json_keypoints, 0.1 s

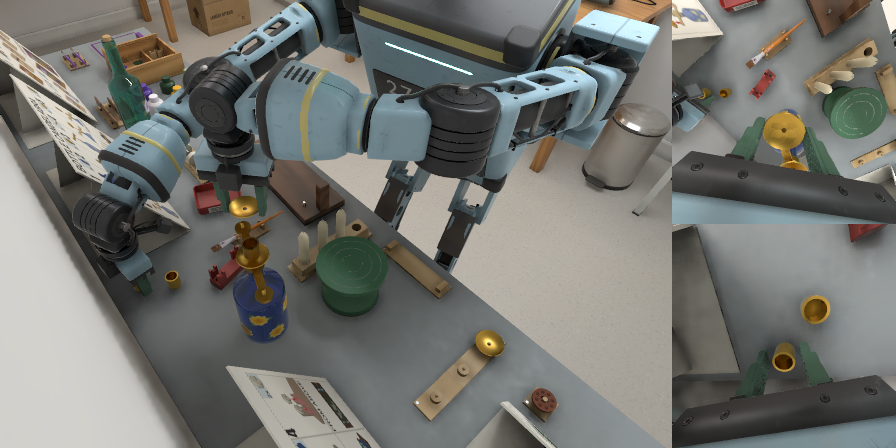R 660 -308 26, -2 -9 -100, 9 99 -9, 42. L 502 -127 236, 0 0 -100, -50 86 0, 53. Base. Camera 831 309 776, -54 -40 -74, -61 79 2
{"right": {"points": [662.5, -298.1, 145.6, 657.3, -339.4, 28.8, 663.0, -277.5, 23.3]}, "left": {"points": [502.8, -127.4, 355.7, 484.0, -95.9, 235.8, 520.5, -158.8, 235.7]}, "base": [0.0, 0.0, 0.000]}

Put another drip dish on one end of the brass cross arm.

{"right": {"points": [662.4, -298.1, 145.5, 657.2, -339.5, 28.7, 662.9, -277.5, 23.2]}, "left": {"points": [507.0, -124.6, 355.1, 490.6, -97.5, 235.2, 522.2, -151.7, 235.0]}, "base": [0.0, -0.1, 0.000]}
